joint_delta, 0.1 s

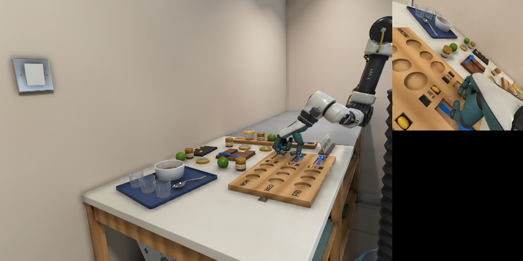R joints 1 14 104 -19 -86 69, 409 -390 26, 7 2 -100, 39 -92 1, 6, tips 18 32 106, 18 63 107, 7 44 71, -10 40 63, -21 39 57. Torso joints 392. Base. Camera 1246 34 316, -66 -73 -18, -73 68 -7

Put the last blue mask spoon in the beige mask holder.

R487573498595559439502t500498500i500500500m499500503r500500503l500500502 B500500500
